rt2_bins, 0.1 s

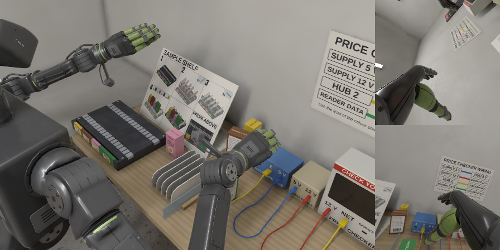R 482 -369 262, 64 26 -73, 76 -35 54, 96, tips 15 -12 123, 21 106 124, 4 106 125, -13 107 122, -28 104 102. L 570 85 439, 94 -19 27, 27 91 -32, 96, tips 15 12 123, 21 -106 124, 4 -106 125, -13 -107 122, -28 -104 102. Base. Camera -190 -676 887, 63 49 -61, 62 -79 0

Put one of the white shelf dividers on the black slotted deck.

0 128 128 128 128 128 128 0 128 128 128 128 128 128 128 128 128 128 128 128 128 128 128 131 102 114 124 150 123 0 128 128 128 128 128 128 128 128 128 128 128 128 128 128 128 128 128 128
